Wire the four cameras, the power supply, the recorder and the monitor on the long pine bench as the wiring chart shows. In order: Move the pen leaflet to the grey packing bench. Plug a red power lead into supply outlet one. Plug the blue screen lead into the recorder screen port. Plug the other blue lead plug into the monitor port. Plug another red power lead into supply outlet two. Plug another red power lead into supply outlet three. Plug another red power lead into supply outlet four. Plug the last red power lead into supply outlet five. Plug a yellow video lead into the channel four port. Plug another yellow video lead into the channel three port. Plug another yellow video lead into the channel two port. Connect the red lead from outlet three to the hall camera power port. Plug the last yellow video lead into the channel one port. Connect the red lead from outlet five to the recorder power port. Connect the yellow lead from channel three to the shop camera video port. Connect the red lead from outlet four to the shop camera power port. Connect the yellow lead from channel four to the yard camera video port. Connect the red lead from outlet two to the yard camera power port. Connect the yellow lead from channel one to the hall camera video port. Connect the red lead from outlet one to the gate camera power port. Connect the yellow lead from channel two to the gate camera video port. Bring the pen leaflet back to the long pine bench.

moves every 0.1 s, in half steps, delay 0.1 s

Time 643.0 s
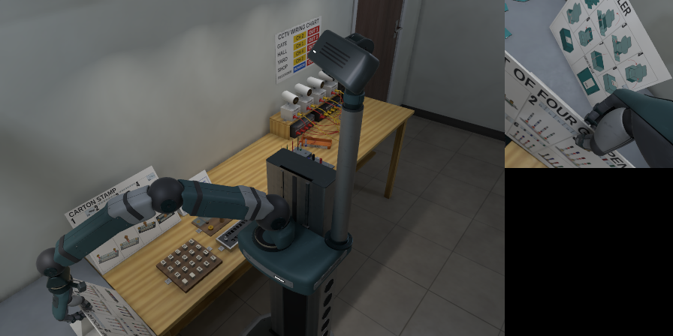C536 R353750414533585541439552440006t516536624i521558625m504557625e429659439

Rt500505500i500496500m500496500
Rt500499500i500495500m500496500
Rt500502499i500498500m499500500
Rt501514495i500494497m500497498
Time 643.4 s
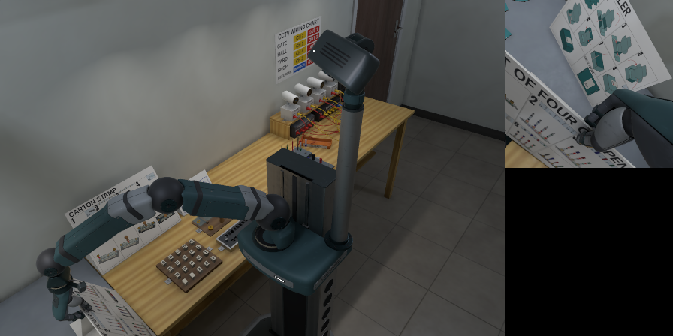C536 R353750414533585541439552440001t515538625i521554626m504554626e429659439

Rt503526489i499487493m500493496
Rt504533484i499482491m501490495
Rt504531485i499482491m501490495
hold
